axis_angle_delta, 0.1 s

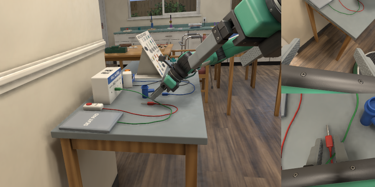R 677 -11 42, 72 5 -70, 8 -100 0, 23. L 427 507 301, 57 -53 -63, -74 -66 -11, 110. Base. Camera 453 938 384, 27 -91 -32, -96 -26 -6

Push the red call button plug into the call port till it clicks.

right position: 1.0 0.1 -2.1; rotation: 0.04 -0.01 1.00 0.3
left position: 0.0 0.0 0.0; rotation: 0.75 -0.65 -0.12 0.1
base: 0.0 0.0 0.0
